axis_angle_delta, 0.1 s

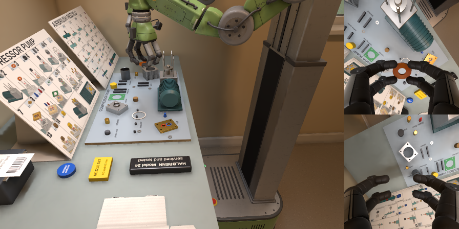R 489 -258 1010, 0 0 -100, 34 94 0, 45, tips 18 -31 131, 18 30 131, -18 30 131, -18 -30 131. L 448 76 984, 2 0 -100, -72 69 -1, 18, tips 18 18 130, 18 -16 130, -18 -16 130, -18 18 130. Base. Camera 390 846 1278, -4 -83 -55, -100 5 0

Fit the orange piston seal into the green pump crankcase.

right position: 0.0 0.0 0.0; rotation: 0.15 -0.89 -0.44 0.1; gripper: 4.5; thumb: 0.0 0.0 0.0; index: 0.0 0.0 0.0; middle: 0.0 0.0 0.0; ring: 0.0 0.0 0.0
left position: -3.5 -4.6 2.0; rotation: 0.05 0.31 -0.95 3.7; gripper: 0.3; thumb: 0.0 -0.2 -0.1; index: 0.0 0.4 -0.2; middle: 0.0 0.4 -0.2; ring: 0.0 -0.6 -0.2
base: 0.0 0.0 0.0
